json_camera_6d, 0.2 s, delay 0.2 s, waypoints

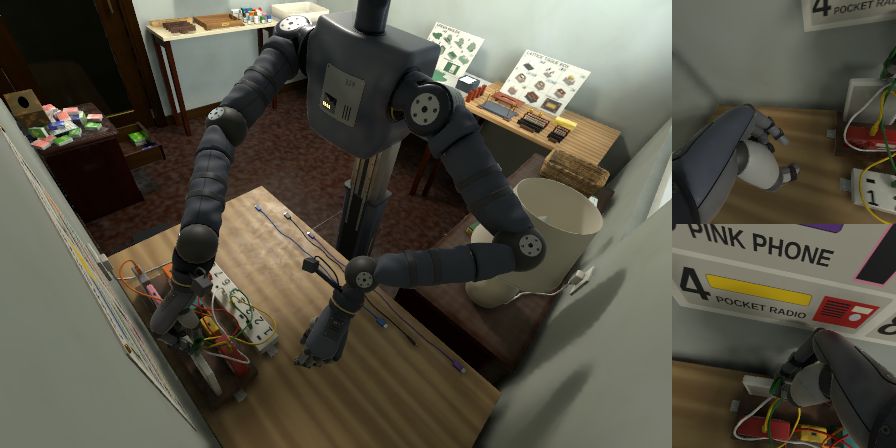R -291 249 639, 23 84 50, -84 43 -33, 0, tips 11 32 126, 17 49 125, 6 46 62, -10 43 56, -22 41 51. L -75 271 687, -47 55 69, 22 -68 70, 16, tips 15 -26 124, 16 -69 125, 6 -44 74, -9 -40 66, -21 -39 60. Base. Camera 856, 12 -68 -72
{"right": {"position": [-0.291, 0.249, 0.639], "rotation": [0.489, 0.340, -0.803, -0.841, 0.428, -0.330], "gripper": 0.000, "thumb": [0.011, 0.032, 0.126], "index": [0.017, 0.049, 0.125], "middle": [0.006, 0.046, 0.062], "ring": [-0.010, 0.043, 0.056], "little": [-0.022, 0.041, 0.051]}, "left": {"position": [-0.075, 0.271, 0.687], "rotation": [-0.854, -0.478, -0.205, 0.215, -0.683, 0.698], "gripper": 0.016, "thumb": [0.015, -0.026, 0.124], "index": [0.016, -0.069, 0.125], "middle": [0.006, -0.044, 0.074], "ring": [-0.009, -0.040, 0.066], "little": [-0.021, -0.039, 0.060]}, "base": [0.000, 0.000, 0.000]}

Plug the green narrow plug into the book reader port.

{"right": {"position": [-0.293, 0.252, 0.644], "rotation": [0.487, 0.347, -0.802, -0.843, 0.428, -0.327], "gripper": 0.001, "thumb": [0.016, 0.052, 0.120], "index": [0.019, 0.037, 0.120], "middle": [0.006, 0.045, 0.063], "ring": [-0.010, 0.042, 0.056], "little": [-0.021, 0.041, 0.051]}, "left": {"position": [-0.075, 0.273, 0.687], "rotation": [-0.854, -0.478, -0.205, 0.215, -0.684, 0.697], "gripper": 0.016, "thumb": [0.015, -0.026, 0.124], "index": [0.015, -0.069, 0.126], "middle": [0.006, -0.044, 0.075], "ring": [-0.009, -0.040, 0.066], "little": [-0.021, -0.039, 0.060]}, "base": [0.000, 0.000, -0.001]}
